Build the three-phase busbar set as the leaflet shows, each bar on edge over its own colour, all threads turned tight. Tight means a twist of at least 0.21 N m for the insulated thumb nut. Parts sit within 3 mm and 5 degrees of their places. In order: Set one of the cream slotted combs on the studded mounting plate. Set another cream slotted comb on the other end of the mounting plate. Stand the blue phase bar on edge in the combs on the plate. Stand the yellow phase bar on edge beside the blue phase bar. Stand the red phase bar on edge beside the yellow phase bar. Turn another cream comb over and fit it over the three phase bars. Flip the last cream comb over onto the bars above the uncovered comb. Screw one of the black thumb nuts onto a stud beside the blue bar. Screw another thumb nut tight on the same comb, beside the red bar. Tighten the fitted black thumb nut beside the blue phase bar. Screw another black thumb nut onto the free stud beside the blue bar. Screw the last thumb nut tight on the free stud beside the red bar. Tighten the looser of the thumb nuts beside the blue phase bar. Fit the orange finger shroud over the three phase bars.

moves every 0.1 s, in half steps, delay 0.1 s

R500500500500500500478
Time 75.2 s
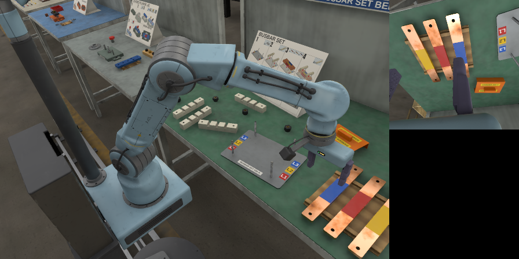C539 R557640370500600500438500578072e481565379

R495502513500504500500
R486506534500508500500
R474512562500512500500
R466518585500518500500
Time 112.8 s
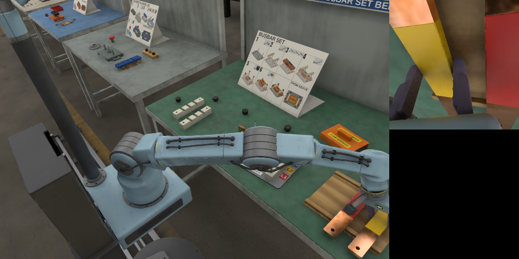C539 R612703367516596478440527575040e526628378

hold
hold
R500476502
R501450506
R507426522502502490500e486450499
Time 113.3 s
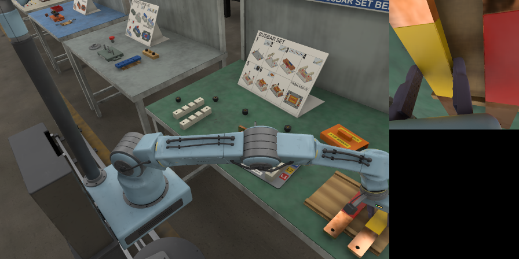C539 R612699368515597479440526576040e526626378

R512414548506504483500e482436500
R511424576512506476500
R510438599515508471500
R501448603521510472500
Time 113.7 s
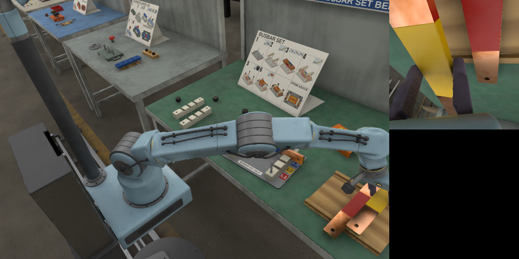C539 R614685383530594487448528581040e521612379

R495450595524510477500
R487450591527512480500
R480454588527512481500
R473456582528514484500
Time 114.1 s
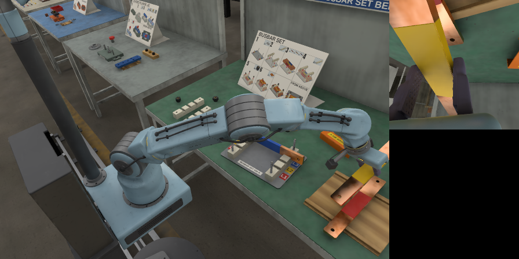C539 R611676403544590502460518590040e516600380

R469456573530514486500e472456496
R466456568531514489500e471460491
R463460563533514491500e469458499
R460460561532514493500e469456503
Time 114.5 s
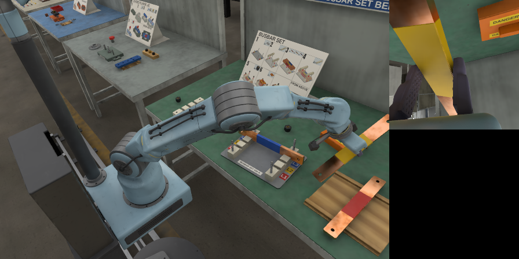C539 R604669418552583518471497596040e510591379

R457460556532514493500
R456462549532514495500
R452466547531514497500
R451468542533514499500
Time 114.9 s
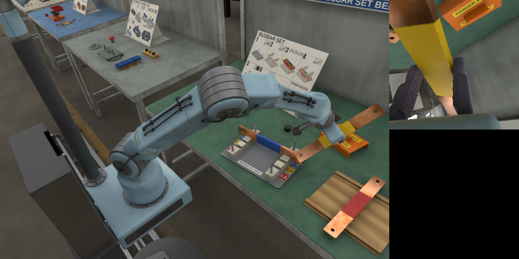C539 R594662430557575532482473595040e503582380

R451472536533514499500
R450478532533514501500
R447482533531514501500
R448486529533514501500
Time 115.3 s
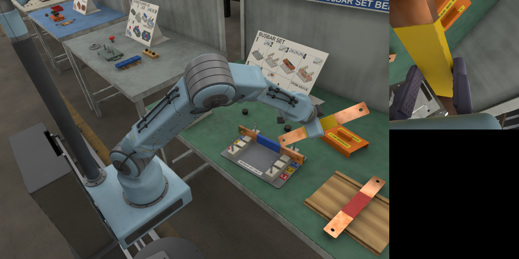C539 R585658437560568542492453588040e498577381

R447490527532514503500
R446498521532512505500
R444502520534512504500
R443510518534512504500e495502485
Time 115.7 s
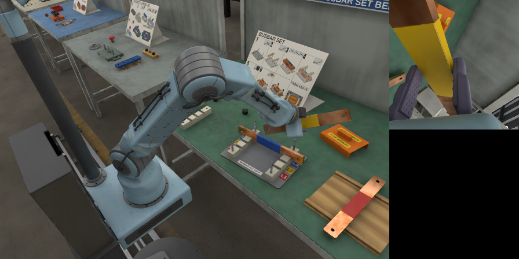C539 R572657443564556552504430571040e492572380

R441518515534512506500e502508484
R442524513534510506500e512520474
R440530511534508506500e518530465
R438538511533508508500
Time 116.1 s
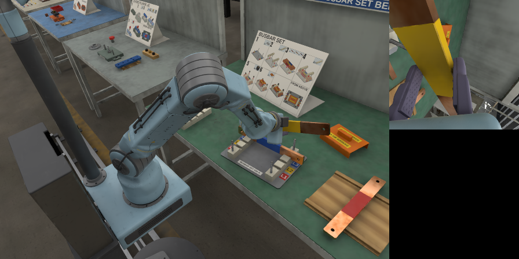C539 R559664445566545560514414549040e494576375

R438544511533508508500
R441564507531508507500
R448578505527506506500
R467572503518502502500
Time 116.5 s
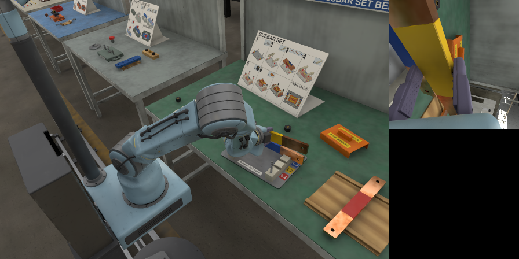C539 R548675447568537564522407530040e502587368

R479554501510500500500
R489526502504500501500
R496506501
hold
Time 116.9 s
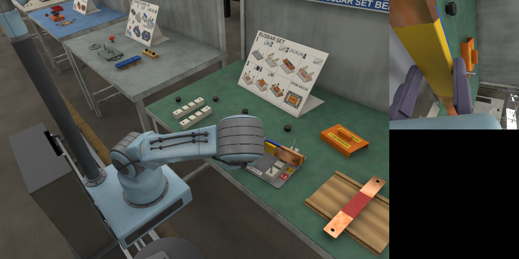C539 R544685447567533566523406524040e511605363

hold
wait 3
R498494500
hold
hold
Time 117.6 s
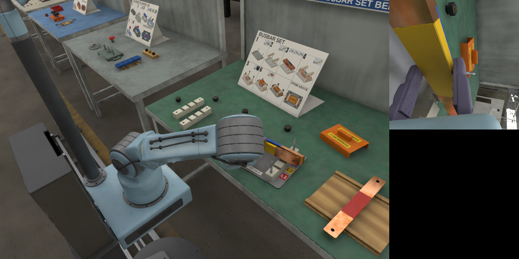C539 R544685447567533566523406524040e511604363

hold
R498504500500502498500
R498512500
R498514500502502500500
R500510500
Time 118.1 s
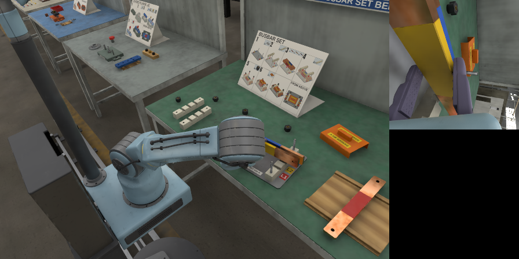C539 R544687447568533565523406524040e512606363

R498506500
hold
hold
hold
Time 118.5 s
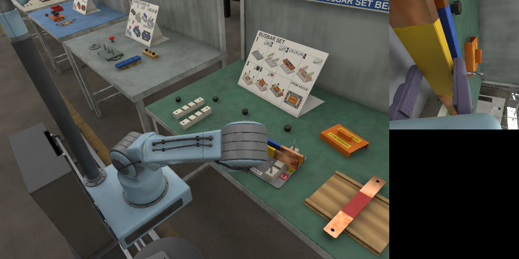C539 R544689447568533565524406523040e514609363

R500498500500500500511
hold
hold
R500500498
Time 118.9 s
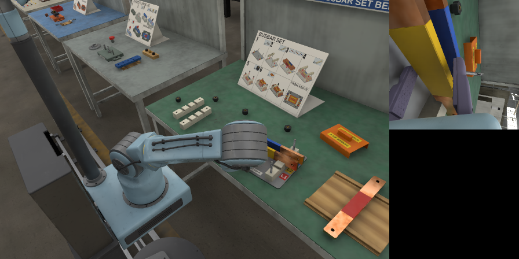C539 R544689447568533565523406523052e514609363

hold
hold
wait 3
R500502500
hold
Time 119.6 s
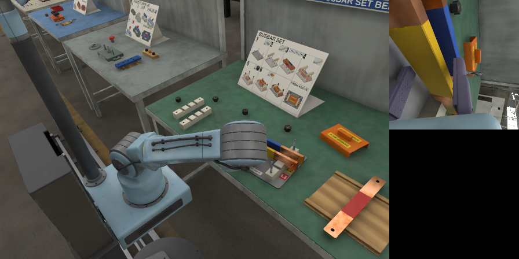C539 R544689447568533565524406523051e513609363

hold
hold
R492498492489500512500
R483494484478500524500
R479482483476500525500
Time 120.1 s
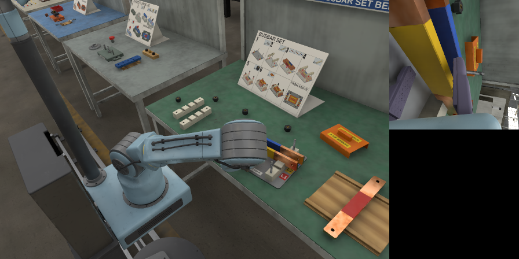C539 R544689446567537564527407526052e512606364

R487472487481498520500
R504456484486490515500e439410525
R519442478489484514500e427424498
R527446473489480514500e435454469
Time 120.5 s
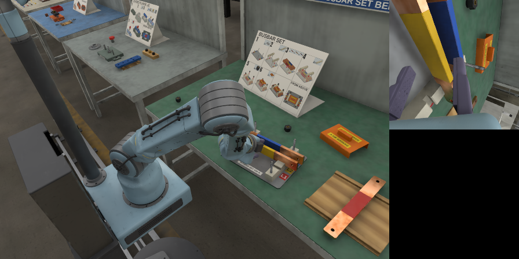C539 R541683443558556559539417540052e501585371

R527456471486478515500e452486448
R529466470484476515500e468512433
R529468470485476513500
R532478466483476512500
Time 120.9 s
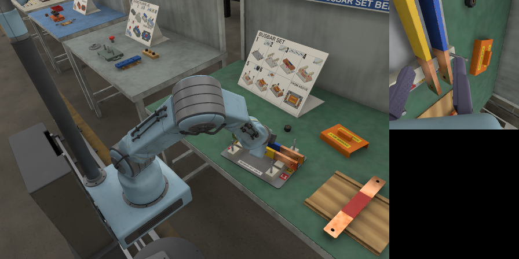C539 R548672436540569560539428557052e490582358

R533486464482474514500e508548448
R534492460480472514500e517540471
R536498459478468516500e525526499
R546510453472462516500e540516530
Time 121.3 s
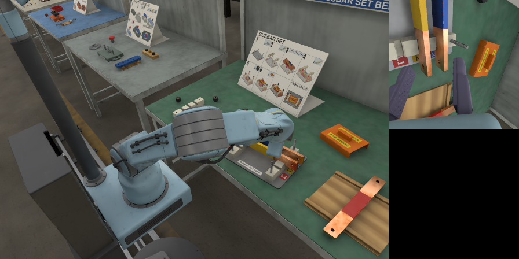C539 R556668428522580555533441574051e493590351

R555524441465456517500e555512556
R560536434462450514500e565516568
R565542431459448511500e570532569
R567548429455448506500e569544565
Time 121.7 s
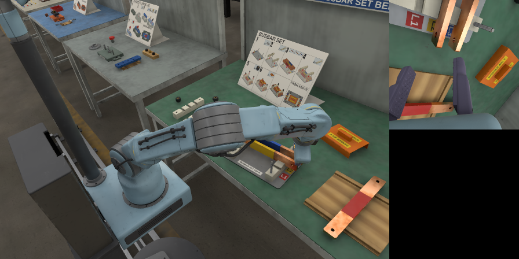C539 R568674415497593536509465593051e506595364

R568550425454446502500
R570548426455446498500
R572546426456448494500
R574546427458448488500
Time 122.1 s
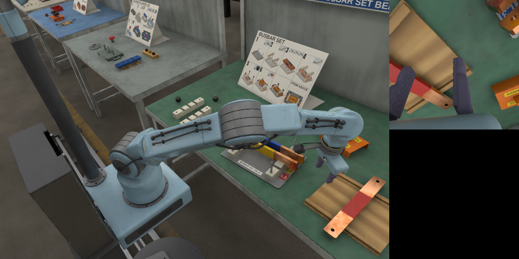C539 R584683400489599501471495595052e518605377

R573546431458448486500
R556540445468460489500e522540519
R537538463479474491500
R517524479491488494500
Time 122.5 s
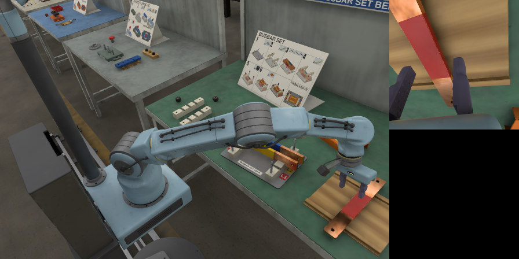C539 R597692387501597475442521579052e523614382

hold
R500500500498498498500
R500500500
hold
